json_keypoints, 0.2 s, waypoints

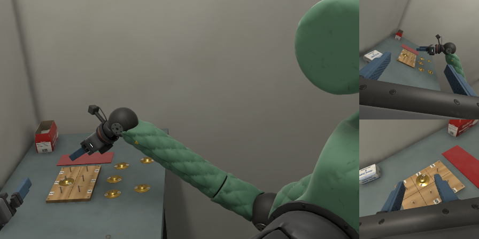R 1008 -58 137, 75 33 -57, 41 -91 0, 60. L 750 289 262, 70 -71 -7, -67 -69 29, 110. Camera -135 575 766, 67 -63 -39, -70 -71 -6
{"right": {"points": [918.0, -97.7, 205.3, 991.7, -21.2, 136.6, 1024.2, -94.5, 136.7]}, "left": {"points": [666.3, 373.9, 270.6, 706.9, 244.0, 280.9, 793.8, 333.2, 243.7]}}

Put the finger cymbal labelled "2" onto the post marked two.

{"done": true}
